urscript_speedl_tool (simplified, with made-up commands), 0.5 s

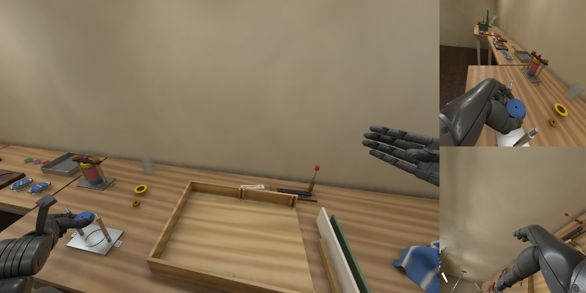R 308 140 270, -94 -15 32, 30 11 95, 96, tips 15 -12 123, 21 106 124, 4 106 125, -13 107 122, -28 104 102. L -451 469 366, 21 65 73, 96 -1 -27, 26, tips 15 -19 124, 15 -75 125, 6 -45 63, -10 -42 56, -22 -42 51. Base. Head 27 29. Camera 596, 0 49 87, 100 0 0

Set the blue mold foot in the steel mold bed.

right: speedl(in_tool([0.000, 0.002, 0.000, 0.00, 0.00, 0.00]), a=5)
right: rq_move(0)
right: set_thumb([0.000, 0.000, 0.000])
right: set_index([0.000, 0.000, 0.000])
right: set_middle([0.000, 0.000, 0.000])
right: set_ring([0.000, 0.000, 0.000])
right: set_little([0.000, 0.000, 0.000])
left: speedl(in_tool([-0.100, 0.000, 0.087, 0.00, 0.00, 0.00]), a=5)
left: rq_move(227)
left: set_thumb([0.000, 0.000, 0.000])
left: set_index([0.000, 0.000, 0.000])
left: set_middle([0.000, 0.000, 0.000])
left: set_ring([0.000, 0.000, 0.000])
left: set_little([0.000, 0.000, 0.000])
set_base([0.000, 0.000, 0.000])
set_head([0.00, 0.00])
